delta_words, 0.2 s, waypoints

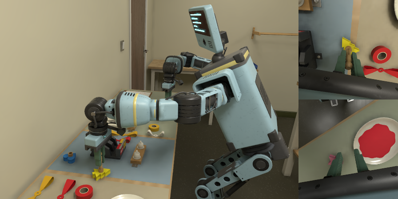R 130 496 1376, 0 100 0, -44 0 -90, 30. L -172 511 733, 0 100 -1, -32 -1 -95, 13. Base. Camera 575, 1 34 94, 100 -2 0

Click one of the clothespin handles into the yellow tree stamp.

R left 1 L down 14 tipaway 0 close 13 B500500500
